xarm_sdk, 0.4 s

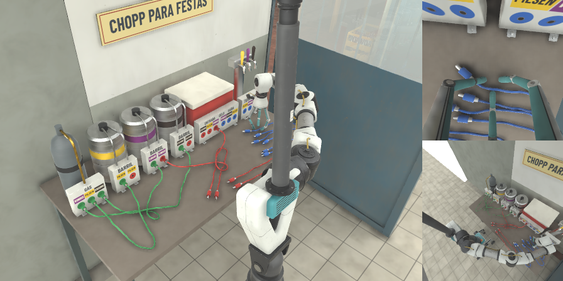R 592 -659 816, 0 0 -100, -41 -91 0, 34, tips 0 -23 199, 20 12 199, -21 12 199. Base. Camera -387 685 1973, 56 -56 -61, -70 -71 1
arm.set_servo_cartesian([592.3, -658.6, 816.3, 180.0, -0.1, -24.4])
arm.set_gripper_position(166)
arm.move_thumb(0.0, -23.4, 199.3)
arm.move_index(20.3, 11.5, 199.2)
arm.move_middle(-20.6, 12.0, 199.4)
base.move(0.0, 0.0, 0.0)

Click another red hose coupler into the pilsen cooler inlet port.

arm.set_servo_cartesian([585.0, -644.9, 876.8, 184.3, 1.0, -23.3])
arm.set_gripper_position(165)
arm.move_index(20.2, 11.4, 199.3)
arm.move_middle(-20.3, 11.9, 199.3)
base.move(0.2, 0.1, 0.0)
